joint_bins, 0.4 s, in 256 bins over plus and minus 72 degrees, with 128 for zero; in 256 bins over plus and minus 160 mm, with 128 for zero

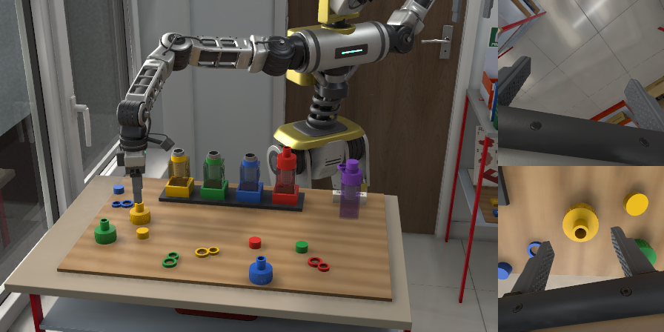R joints 58 106 -82 68 -73 72 -110, 193 -709 95, 0 0 -100, 93 -36 0, 67. L joints 9 138 25 103 -33 104 -151, 277 294 455, 0 0 -100, 0 100 0, 110. Torso joints 476. Base. Camera 1627 -1169 847, -80 43 -42, 48 88 0

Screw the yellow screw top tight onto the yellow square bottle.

127 126 124 126 130 124 126 156 128 128 128 128 128 128 128 255 128 128 128 128
